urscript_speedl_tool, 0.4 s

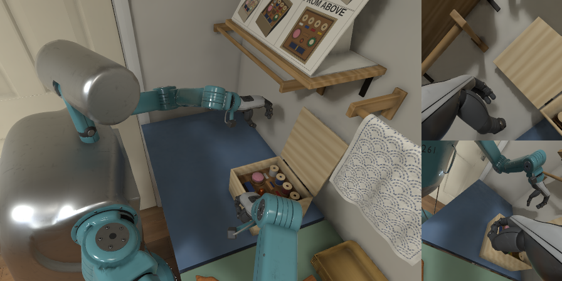R 104 610 353, -1 100 -4, -11 3 99, 0, tips 33 78 94, 29 110 121, 5 40 64. L 188 539 719, 42 89 19, -81 46 -35, 45, tips 15 -16 124, 22 -77 125, 4 -77 125. Base. Camera 807, 1 67 75, 100 -2 0

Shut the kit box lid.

speedl(in_tool([0.026, -0.049, 0.008, -0.07, -0.03, 0.12]), a=5) # right
rq_move(255) # right
set_thumb([0.000, 0.000, 0.000]) # right
set_index([0.000, 0.000, 0.000]) # right
set_middle([0.000, 0.000, 0.000]) # right
speedl(in_tool([0.000, 0.000, 0.000, 0.00, 0.00, 0.00]), a=5) # left
rq_move(135) # left
set_thumb([0.000, 0.000, 0.000]) # left
set_index([0.000, 0.000, 0.000]) # left
set_middle([0.000, 0.000, 0.000]) # left
set_base([0.000, 0.000, 0.000])
